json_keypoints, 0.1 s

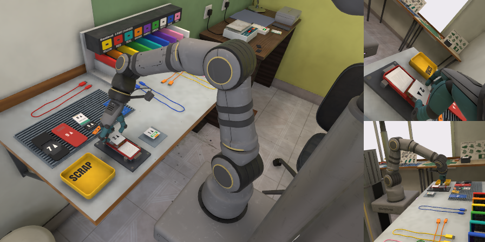R 413 80 39, -9 0 -100, 0 100 0, 24, tips 14 14 91, 13 64 92, 5 38 55. Base. Camera 10 416 586, 35 -65 -67, -82 -56 11
{"arm": {"points": [423.7, 80.5, 158.3, 412.8, 58.2, 38.8, 413.0, 102.6, 38.8], "thumb": [13.6, 13.9, 91.4], "index": [13.3, 64.2, 91.6], "middle": [5.0, 37.7, 54.5]}, "base": [0.0, 0.0, 0.000]}

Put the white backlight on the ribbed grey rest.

{"arm": {"points": [430.9, 78.2, 158.1, 420.1, 63.4, 38.6, 420.2, 92.7, 38.5], "thumb": [13.6, 26.9, 87.4], "index": [15.3, 50.2, 86.6], "middle": [5.0, 37.7, 52.5]}, "base": [-0.1, 0.0, 0.000]}
